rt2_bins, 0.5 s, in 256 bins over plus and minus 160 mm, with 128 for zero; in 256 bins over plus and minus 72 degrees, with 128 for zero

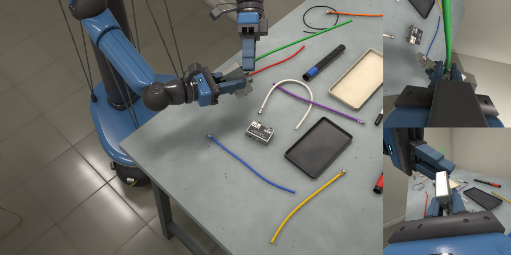R 558 -124 175, 56 83 -7, 83 -56 4, 24. L 572 -107 221, 48 -67 -56, 16 -57 81, 21. Base. Camera 876 -720 932, -35 44 -83, 79 61 -1

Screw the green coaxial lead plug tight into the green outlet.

0 128 128 128 128 128 128 253 128 130 126 193 182 188 197 128 128 128
